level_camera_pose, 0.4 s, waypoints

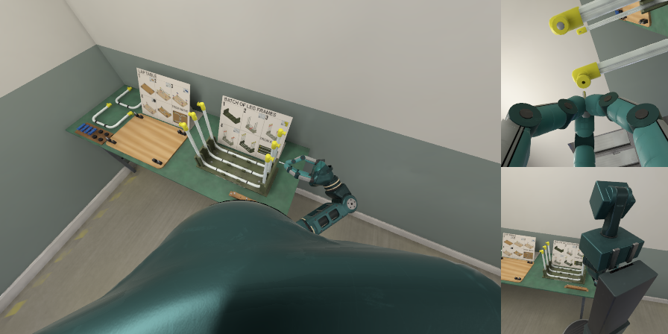R 143 549 319, -93 2 37, -27 64 -71, 0, tips 0 -6 151, 7 4 152, -7 4 152. Base. Camera 899, 0 87 49, 100 0 0
R536637330407502537473564429000t500500500i500500500m500500500 B500500500

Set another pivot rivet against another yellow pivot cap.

R532637332t500509495i484493490m517492489
